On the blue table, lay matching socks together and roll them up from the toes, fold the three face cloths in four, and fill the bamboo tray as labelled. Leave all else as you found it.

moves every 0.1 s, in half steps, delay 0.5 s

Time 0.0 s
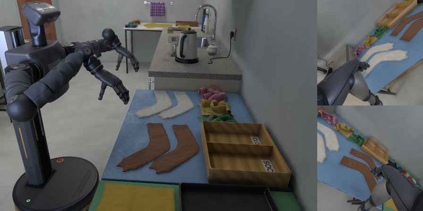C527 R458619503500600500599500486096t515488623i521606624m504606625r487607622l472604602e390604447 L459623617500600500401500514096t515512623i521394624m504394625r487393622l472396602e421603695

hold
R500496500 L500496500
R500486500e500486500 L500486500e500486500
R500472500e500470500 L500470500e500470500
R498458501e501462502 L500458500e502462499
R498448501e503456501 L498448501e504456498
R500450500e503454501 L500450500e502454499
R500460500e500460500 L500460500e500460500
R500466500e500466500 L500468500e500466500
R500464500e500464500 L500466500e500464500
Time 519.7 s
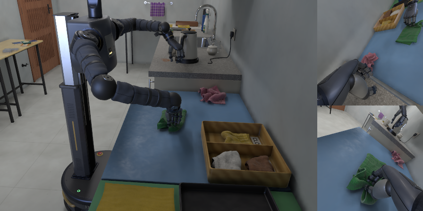C527 R521666531499600507514493599002t518542623i522560627m503557626r488547620l472552609e456593470 L533620659500600500422500562030t515475624i521431625m504430625r487430622l472429609e459575732

R500502491496498500500t497485500i499507499m500511500r500509500l500509500
R499502494496500502500t499495500i499503499m500506500r500503500l501504500
R499500494t500494500i500510499m500511500r500508500l501509500
R498500492498500501500t501498500r500505500l500505500
R499500494t501495500i500511500m501511500r500507500l500508500
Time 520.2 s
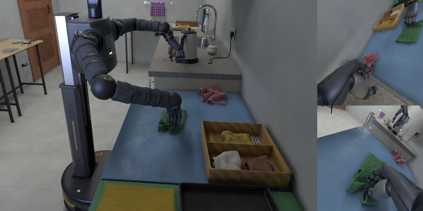C527 R521666529498600506513495599014t516533624i521563626m504562625r488562622l472562609e455593470 L533620659500600500422500562030t515475624i521431625m504430625r487430622l472429609e459575732

R499500494498500501500t500495500i500509500m501508500r500505500
R499500494498500501500t500494500i500510500m501509499r500506500l500507500
R499498494498500501500m500502500l500504500
R501490497t500497500m499497500
R501480502t500503500i500501501m499501501
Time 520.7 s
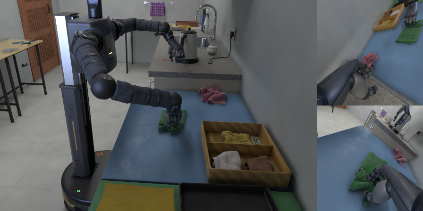C527 R521667527498600503513497599035t515523624i521573624m504574625r488571622l472572609e455592470 L533620659500600500422500562030t515475624i521431625m504430625r487430622l472429609e459575732

R499476503t501510499i500495501m499500500
R499476503t501517497i500490500m500499500
R501476502t501519495i500488499m500496499
R501478502t499490501i500498500m500496500
R501486502
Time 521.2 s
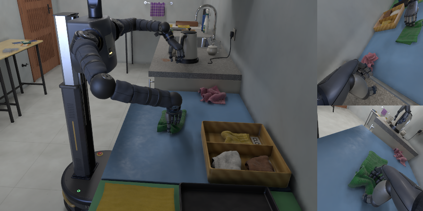C527 R521665526497600502513498599050t515517624i521584624m504580625r488577622l472580609e455591469 L533620659500600500422500562030t515475624i521431625m504430625r487430622l472429609e459575732

Rm500499501
hold
hold
R500498500500504500500t500505500i500496500m500496500r500496500l500497500 L496502484499500498500t500501500i500499500m500499500r500499500l500499500
R497496499500508500500m500495500r500495500l500496500 L493506468
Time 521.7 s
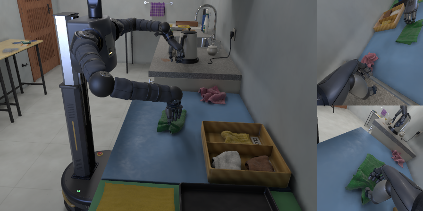C527 R521659526497600502513498599033t515528623i521575625m504578625r488577622l472580609e454589468 L533620659500600500422500562030t515475624i521431625m504430625r487430622l472429609e459575732

R495492496500514500500i500496500m500495500r500495500l500496500 L490510449l500499500
R495492496502518499500t501504500i500499500m500499500l500497500 L487512435
R495492496502518499500t501512498i500495499m500497499 L486514429499500498500
R492492497502518499500t500503500i500498500m500498500 L486516429
R491492496501520497500t500498500m500499500e478482489 L485518431499500498500
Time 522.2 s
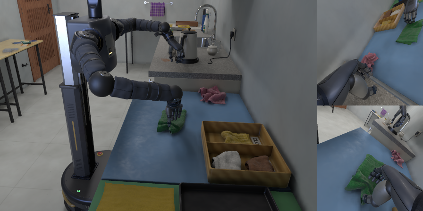C527 R520658526497600502516499599039t515520624i521574625m504574625r488574622l472577609e453589468 L532620656501600500422500562031t515476624i521430625m504430625r487430622l472428609e461576732

R492494497499520498500i500501501e479484490 L485518431
R492494497500520500500 L485520431
R492496497502520499500 L485522431497500499500
R492496497502518499500 L486522433
R490496498502518499500 L484522434499500498500
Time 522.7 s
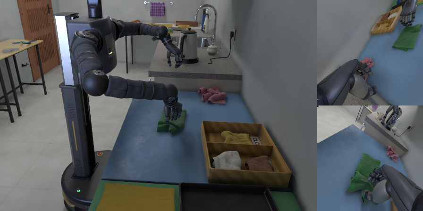C527 R519656525498600504531497595028t515528624i521570625m504571625r488572622l472574609e448586465 L529624639501600500422501562032t515476624i521430625m504429625r487430622l472428609e474585725

R490498498502520499500 L487524435
R488498499502520499500t500503500i500497500m500497500r500497500l500497500 L487526435499500498500
R489498501502520499500t500507499i500496499m500498499 L487526435
R489500501499522498500t500502500i500498500m500498500 L485526436499500498500
R488502499499524498500t500507499i500495499m500498500l500499500 L486528438
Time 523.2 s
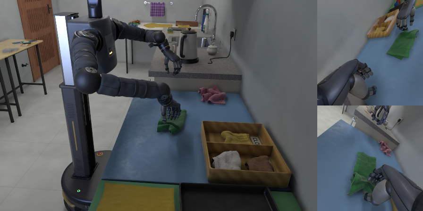C527 R517655525500600504549496587033t515523624i521571626m504571625r488572622l472574609e442584463 L525630618502600498422503562032t515476624i521430625m504429625r487430622l472428609e488595713

R488500499499524498500t500498501i500500501m500499501 L486530438497500499500
R488500499500526500500i500501500 L486532438
R487502502500526500500 L486534438499500498500
R486502503499524498500 L487536439498500496500
R486502503499524498500 L485536440
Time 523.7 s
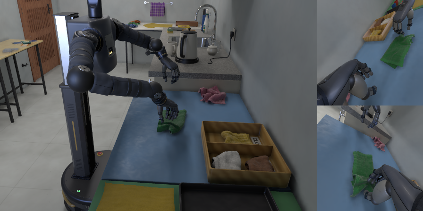C527 R514655525503600505566495575026t515527624i521567625m504569625r488569622l472571609e436582461 L521638601503600498422504562032t515476624i521430625m504429625r487430622l472428609e497606697

R486502503502526499500 L487538439e506526445
R485504501500526500500 L489538443499500498500
R489504501499520498500 L490532454
R492502502499514498500 L491522469
R495500503500508500500 L496512484
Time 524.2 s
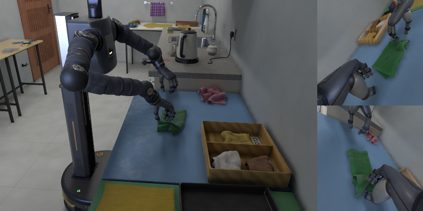C527 R511655525504600503580494559028t515526625i521568625m504568626r488569622l472571609e431581460 L518646585505600496422506562032t515476624i521430625m504429625r487430622l472428609e500616680

hold
hold
hold
R501504497500506500500 L498504501499498498500r500502500l500502500
R499508494500512500500 L496510500499496498500t501494499i500503499m500501500
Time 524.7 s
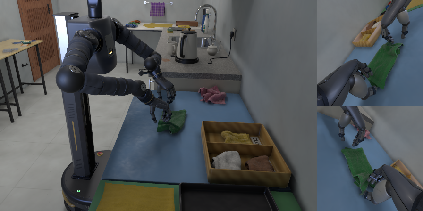C527 R508656525506600503590494543028t515526625i521568625m504568626r488569622l472571609e429582460 L515654573506600496422507562032t515476624i521430625m504429625r487430622l472428609e500621670

R497514495500518500500 L493518499500494500500t500498500i500502500m500502500
R497518495500524500500 L494522501500492500500t501493499i500504500
R498524496499526498500 L494526501498492501500t501487497i500507499m500504499
R501526497501524497500 L496530500498492501500t500502500i500499500m500501500
R500530500500514500500 L489540501t499506501i500497500
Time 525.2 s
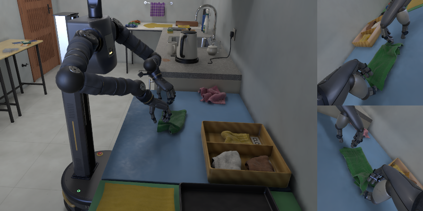C527 R508657524506600502593494537028t515526625i521568625m504568626r488569622l472571609e429583460 L515656572506600496421508560028t515474624i521431625m504430625r487431622l472429609e499622670

R496488506498492501500 L499496503500500500500t499509502i500496501
hold
hold
hold
hold
